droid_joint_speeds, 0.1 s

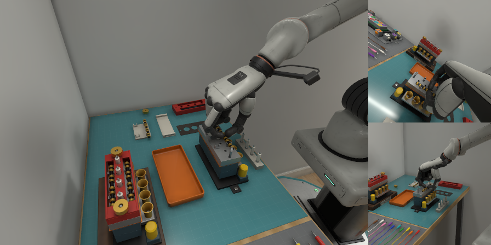R joints 3 -14 133 22 26 -44, 537 36 92, 8 3 -100, 98 19 9, 0, tips 25 53 155, 27 80 156, 9 64 90, -14 61 80, -31 59 73. Torso joints 415. Base. Camera 713 451 462, -13 -80 -59, -99 15 1

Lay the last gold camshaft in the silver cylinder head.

[0.00, 0.00, 0.00, 0.00, 0.00, 0.00, 0.97, 0.000, -0.020, 0.000, -0.005, 0.020, 0.000, 0.000, -0.005, 0.039, 0.001, -0.021, 0.032, 0.002, -0.015, 0.039, 0.000, 0.000, 0.000, 0.00]
